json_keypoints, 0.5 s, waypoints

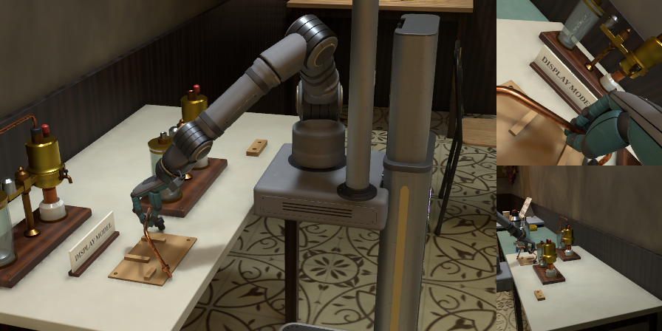R 350 378 67, 0 4 -100, 100 0 0, 0, tips 13 35 103, 20 41 105, 5 42 104. Base. Camera -230 1491 733, 28 -87 -40, -96 -29 -3
{"arm": {"points": [349.6, 373.9, 187.3, 339.8, 378.3, 67.3, 359.8, 378.3, 67.3], "thumb": [12.7, 34.7, 103.0], "index": [20.0, 40.9, 104.9], "middle": [5.0, 42.0, 103.6]}, "base": [0.0, 0.0, 0.000]}

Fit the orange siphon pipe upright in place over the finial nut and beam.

{"arm": {"points": [315.7, 374.0, 252.0, 306.0, 378.3, 132.1, 326.0, 378.3, 132.1], "thumb": [13.9, 39.9, 101.5], "index": [19.0, 36.8, 103.7], "middle": [4.5, 40.2, 103.0]}, "base": [-0.1, -0.1, 0.000]}
